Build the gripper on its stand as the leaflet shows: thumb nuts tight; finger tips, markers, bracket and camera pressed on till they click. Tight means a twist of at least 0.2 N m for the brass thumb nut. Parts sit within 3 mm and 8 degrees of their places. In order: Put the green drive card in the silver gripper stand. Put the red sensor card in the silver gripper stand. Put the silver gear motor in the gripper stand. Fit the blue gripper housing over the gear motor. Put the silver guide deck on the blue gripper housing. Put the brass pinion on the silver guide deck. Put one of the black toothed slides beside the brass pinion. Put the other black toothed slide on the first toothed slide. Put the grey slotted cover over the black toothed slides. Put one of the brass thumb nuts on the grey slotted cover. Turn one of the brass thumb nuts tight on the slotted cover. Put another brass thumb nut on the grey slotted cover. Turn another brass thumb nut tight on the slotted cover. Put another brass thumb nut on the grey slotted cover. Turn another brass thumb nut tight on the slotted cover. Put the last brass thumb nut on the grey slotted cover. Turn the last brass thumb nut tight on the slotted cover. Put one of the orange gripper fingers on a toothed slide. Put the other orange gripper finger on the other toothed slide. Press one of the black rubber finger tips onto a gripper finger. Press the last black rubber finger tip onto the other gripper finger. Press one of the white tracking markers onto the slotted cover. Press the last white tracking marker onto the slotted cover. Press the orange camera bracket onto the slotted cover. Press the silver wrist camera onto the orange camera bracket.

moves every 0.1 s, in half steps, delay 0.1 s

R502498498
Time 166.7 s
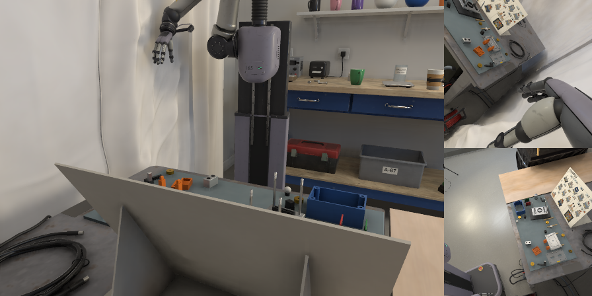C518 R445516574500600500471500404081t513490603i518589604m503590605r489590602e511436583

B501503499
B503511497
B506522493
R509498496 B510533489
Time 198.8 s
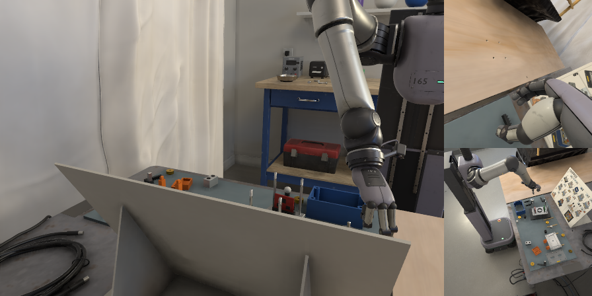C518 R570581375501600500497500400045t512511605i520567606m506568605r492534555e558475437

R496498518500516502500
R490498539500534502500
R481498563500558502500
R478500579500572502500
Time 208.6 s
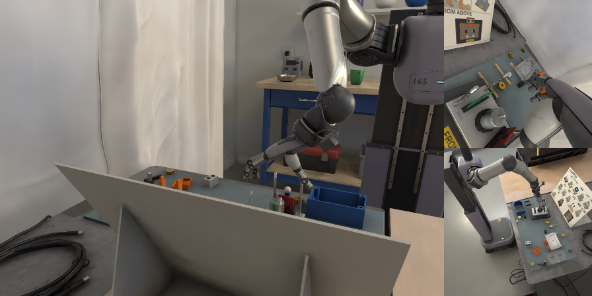C518 R530571402500600499406500534081t512471592i518609591m503606594r487600594e555470443

R502496500t500502503i500495504m500495504r501496504
R504484501t500509508i500487509m500487509r500489509
R506468501500502500500t500511509i500487509m500487509r500488509
R513456507500510500500t500510507i500489508m500494504r500494504
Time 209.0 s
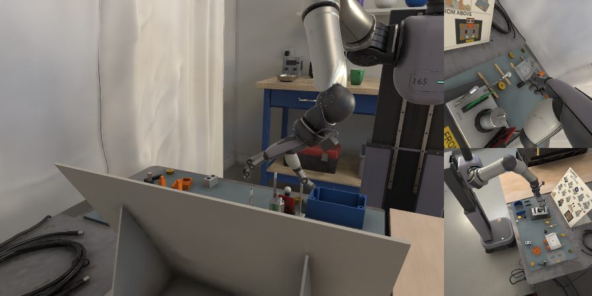C518 R530571402500600499406500534081t513471592i518605594m503605596r490605593e555470444

R522452513500522500500i500496503m500495503r500494503
R542468525500546500500t500504502i500497502
R562490535500568500500t500502501i500498501m500499500
R581520545502588500500t500501499i500494502m500497501
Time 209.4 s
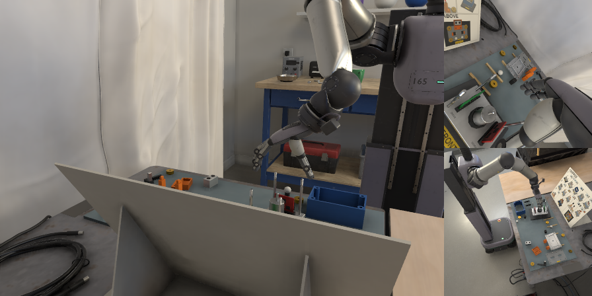C518 R533564404500600499411500546081t513482599i518595601m503596602r490596598e556465446

R588542551502598500500t500498499i500499500m500499500
R593554554502604500500t500501501i500498501e503538468
R593558556500606500500t500508503i500496501m500498500e497540477
R595560554500606500500t500502501i500502499m500501500e489540485
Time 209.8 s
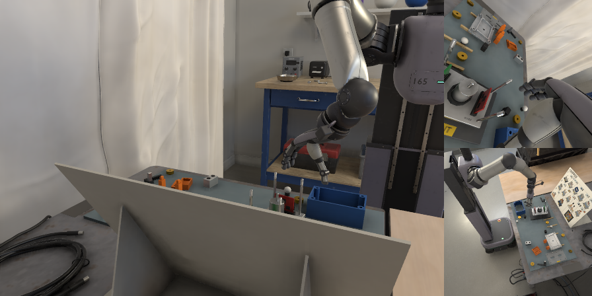C518 R547569413499600499449500586081t513482599i518593602m503594602r490595599e558470441

R593558554500604498500t500508502i500497501m500498501e480540496
R588554551500598498500t500497500i500504499m500501501
R576548546500588498500t500498499
R560538535500568498500m500501500
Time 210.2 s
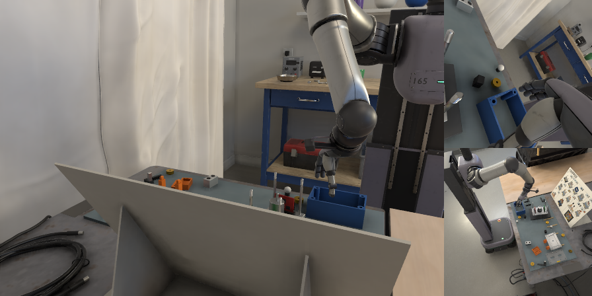C518 R563580422499600499509501600081t513488602i518591602m503593603r490595599e555476440

R542526525500548500500
R526514513500526500500
R513504507500512500500t500499500
hold
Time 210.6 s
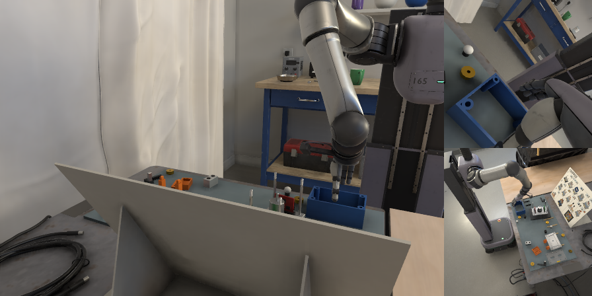C518 R571585427499600500542500591081t513485600i518594602m503594603r490595599e552479441

hold
hold
R502516498
R502534498500500498500
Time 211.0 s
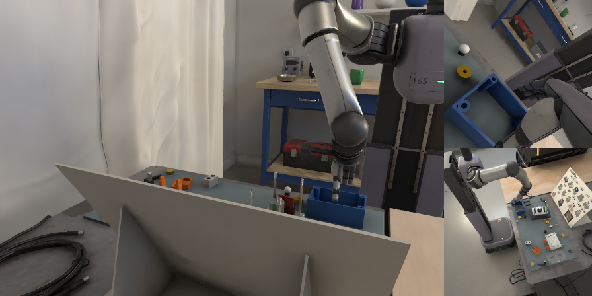C518 R572585427500600500543500590081t513484600i518594602m503594603r490595599e552479442

R502544498
R502540500
R502526500
hold
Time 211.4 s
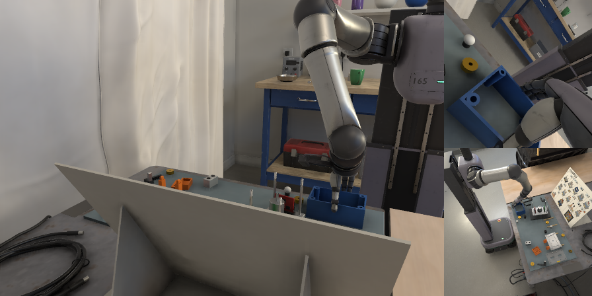C518 R572592427501600500543499590081t513484600i518594602m503594603r490595599e552485439

R502504500
Rt500503502i500496502m500496502r500497502
Rt500512504i500488504m500488503r500489503
Rm500488502
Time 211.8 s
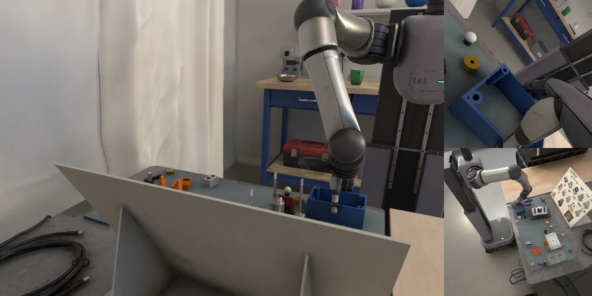C518 R572593427501600500543500590081t512485601i518592602m503593604r490594600e552486439

Rt500505501i499500500m500501500r500495501
Rt500511502i500496501m500503499
Rt500522503i499490502m500499500
Rt500527503i500484504m500494501r500499501
